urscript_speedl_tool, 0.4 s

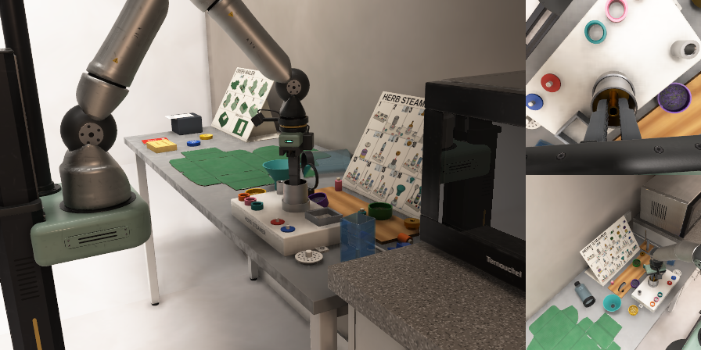R 59 377 1248, 0 100 0, 25 0 97, 13. Base. Camera 491, -1 28 96, 100 4 0

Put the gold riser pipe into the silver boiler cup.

speedl(in_tool([0.000, 0.000, 0.032, 0.00, 0.00, 0.00]), a=5)
rq_move(255)
set_base([0.000, 0.000, 0.000])
